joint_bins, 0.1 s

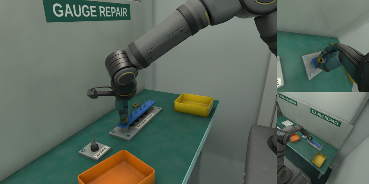R joints -19 32 9 92 -48 63 110, 524 110 853, 0 0 -100, 53 -85 0, 17, tips 13 25 104, 20 55 105, 5 55 105. Torso joints 461. Base. Camera 199 552 1142, 48 -80 -35, -86 -51 -3

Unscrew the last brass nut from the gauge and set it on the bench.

139 118 131 144 121 95 99 8 127 124 130 128 130 129 128 130 129 128 128 128 128
